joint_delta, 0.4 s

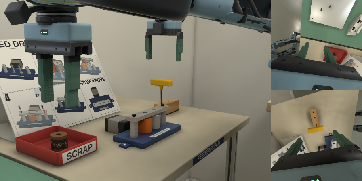R joints 126 36 -91 86 100 -97 144, 551 -204 205, 0 0 -100, -100 5 0, 106. L joints 134 72 -100 112 -81 96 -54, 434 390 181, 1 0 -100, 100 -6 1, 50. Torso joints 434. Base. Camera 55 748 289, 53 -83 -19, -84 -54 0

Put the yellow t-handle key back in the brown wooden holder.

done
